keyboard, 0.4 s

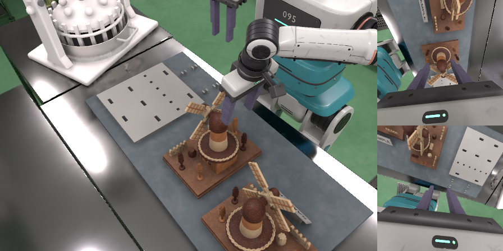R 65 646 899, 0 100 0, -73 0 68, 43. L 84 672 602, -12 98 17, -80 0 -60, 68. Base. Camera 997, -5 77 64, 100 6 0

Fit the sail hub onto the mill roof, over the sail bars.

L> d1
